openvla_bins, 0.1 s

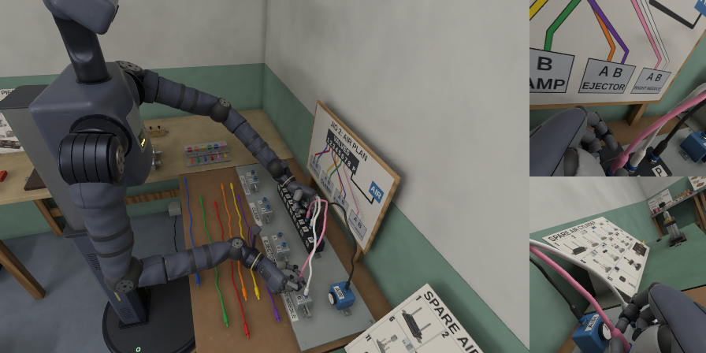R 117 304 840, 91 21 35, 21 51 -83, 0, tips 18 35 107, 19 56 108, 6 45 63, -10 43 56, -22 42 51. L 160 140 1021, 6 94 -33, -100 3 -8, 12, tips 18 -28 107, 18 -66 107, 6 -43 74, -10 -39 68, -21 -40 60. Base. Camera 843, 4 -78 -63

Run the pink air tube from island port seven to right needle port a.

128 128 128 128 128 128 0 128 128 128 128 128 128 128 128 128 128 128 128 128 128 128 128 127 128 131 128 128 32 128 128 128 128 128 128 128 128 128 128 127 127 128 128 128 128 128 128
